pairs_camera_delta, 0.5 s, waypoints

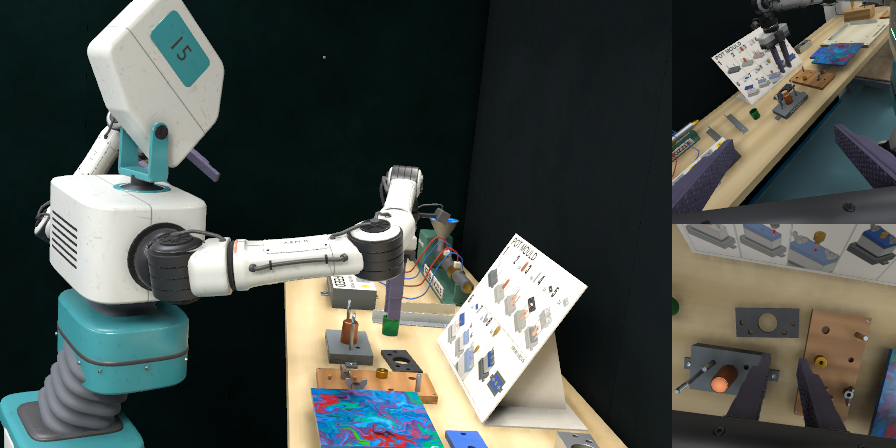R 112 171 1569, -8 98 20, 7 21 -98, 34. L -334 -95 1844, 73 61 -31, -59 32 -74, 128. Base. Camera 1493, 8 -98 -19

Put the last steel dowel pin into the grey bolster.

R: position x=+51 y=+77 z=-116 rotation rx=-1.4 ry=+12.3 rz=+2.9 | L: position x=+0 y=+0 z=+0 rotation rx=+0.1 ry=+0.0 rz=+0.0 | base forward=+0 left=+0 turn_left=+0.0
